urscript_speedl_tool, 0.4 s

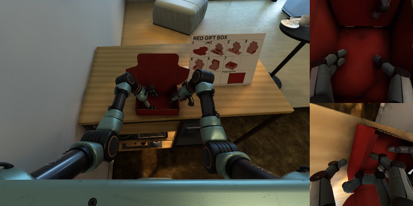R 116 664 450, -38 92 13, -89 -32 -33, 31, tips 0 -43 142, 12 29 147, -12 -20 89. L -4 692 459, 56 82 6, -1 7 -100, 67, tips 0 38 145, 12 -44 147, -12 -48 146. Base. Head 0 57. Camera 1534, 0 84 55, 100 0 0

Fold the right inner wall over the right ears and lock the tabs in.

speedl(in_tool([-0.012, 0.013, -0.039, 0.00, 0.00, 0.00]), a=5) # right
rq_move(190) # right
set_thumb([0.000, 0.000, 0.000]) # right
set_index([0.000, 0.000, 0.000]) # right
set_middle([0.000, -0.009, -0.017]) # right
speedl(in_tool([0.024, -0.004, -0.033, 0.01, 0.02, -0.01]), a=5) # left
rq_move(108) # left
set_thumb([0.000, 0.000, 0.000]) # left
set_index([0.000, 0.000, 0.000]) # left
set_middle([0.000, 0.000, 0.000]) # left
set_base([0.000, 0.000, 0.000])
set_head([0.00, 0.00])
